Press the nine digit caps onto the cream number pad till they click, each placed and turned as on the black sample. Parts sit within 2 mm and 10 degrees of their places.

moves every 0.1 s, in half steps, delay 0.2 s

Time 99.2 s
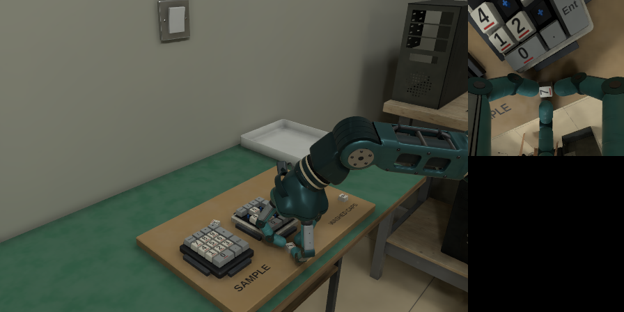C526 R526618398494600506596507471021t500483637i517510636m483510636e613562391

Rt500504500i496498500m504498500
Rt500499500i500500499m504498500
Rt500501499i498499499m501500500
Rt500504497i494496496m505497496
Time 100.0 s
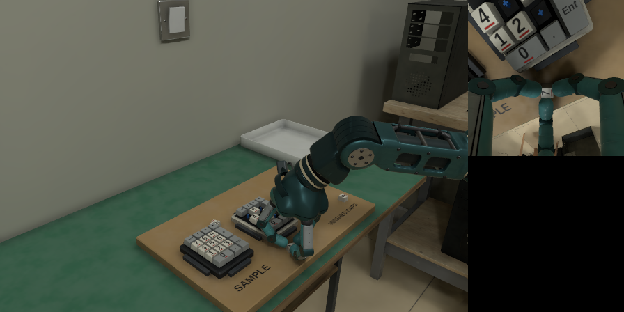C526 R526618398494600506596507471015t500485637i515509637m487507636e613562391

R500482500500502500500
R494466505498508500500
R489458511498516500500
R476460523500532500500
R467470532500548498500
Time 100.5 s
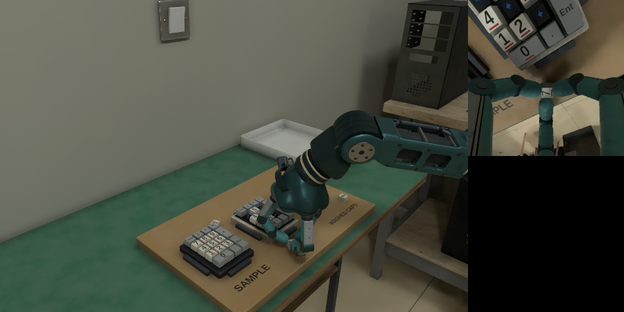C526 R526615398495600505595507469015t500485637i515509637m487507636e612562391

R458480541500564498500t500508495i489494493m509495494
R455490547500572498500t500507495i490494493m508495494
R453496549500574498500t500508495i489494493
R453498547502572500500t500509494i488493492m510494493
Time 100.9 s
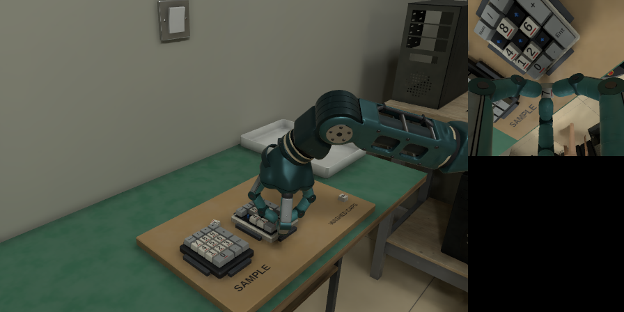C526 R521608403496600505584506447015t500485637i515509637m487507636e602561391

R457500545502568500500i487493491m511494492
R464504538502558500500t500510493i486492490m511493491
R473506527502542500500
R484508516502526500500t500509494i488493491m510494493
